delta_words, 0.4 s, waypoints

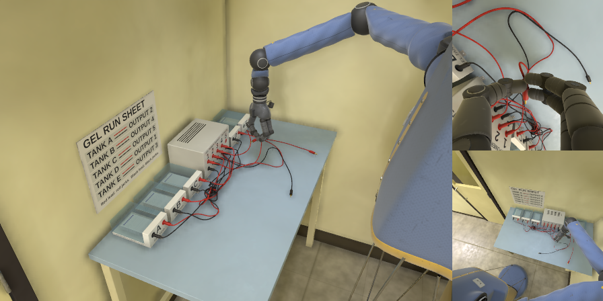R 131 883 1419, 1 100 -9, 61 -8 -79, 0, tips 0 -13 159, 15 4 159, -15 11 160. Base. Camera 1016, -1 55 83, 100 2 0

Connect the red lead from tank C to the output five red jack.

R left 40 up 2 away 14 tipnear 1 cw 35 open 1t500505497i500497498m500495498 B500500500
